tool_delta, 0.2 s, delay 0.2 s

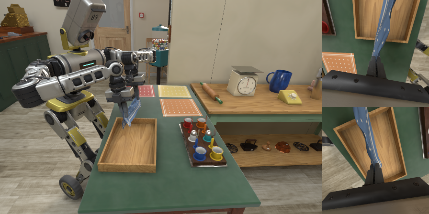R -141 397 673, 17 99 -3, 97 -17 -15, 2. L -112 397 861, 17 99 -2, -97 17 15, 2. Base. Camera 543, 2 46 89, 100 -4 0

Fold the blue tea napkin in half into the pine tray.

R441542515486503489498 L559475512514498490498 B500500500
